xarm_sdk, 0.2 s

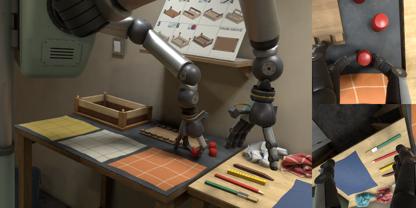R 508 -381 167, 0 0 -100, 0 100 0, 126, tips 0 -75 145, 23 74 147, 0 74 147, -23 74 147. L 583 -33 24, 33 8 -94, 22 -98 -1, 23, tips 0 22 144, 23 -79 144, 0 -19 146, -23 -84 143. Base. Camera -138 -969 480, 48 85 -24, 88 -47 9
right.set_servo_cartesian([508.0, -381.2, 167.2, 179.9, -0.1, 180.0])
right.set_gripper_position(850)
right.move_thumb(0.0, -75.3, 145.1)
right.move_index(23.0, 73.6, 146.7)
right.move_middle(0.0, 73.6, 146.7)
right.move_ring(-23.0, 73.6, 146.7)
left.set_servo_cartesian([583.5, -33.4, 24.1, -179.6, -20.2, 12.7])
left.set_gripper_position(157)
left.move_thumb(0.0, 21.6, 144.1)
left.move_index(23.0, -79.4, 144.5)
left.move_middle(0.0, -19.5, 145.9)
left.move_ring(-23.0, -84.4, 142.5)
base.move(0.0, 0.0, 0.0)

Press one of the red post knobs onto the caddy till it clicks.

left.set_servo_cartesian([583.3, -31.1, 46.0, -179.7, -20.1, 12.7])
left.set_gripper_position(59)
left.move_thumb(0.0, -9.2, 128.3)
left.move_index(23.0, -78.2, 145.2)
left.move_middle(0.0, 24.9, 117.6)
left.move_ring(-23.0, -82.5, 143.4)
base.move(0.0, -0.1, 0.0)
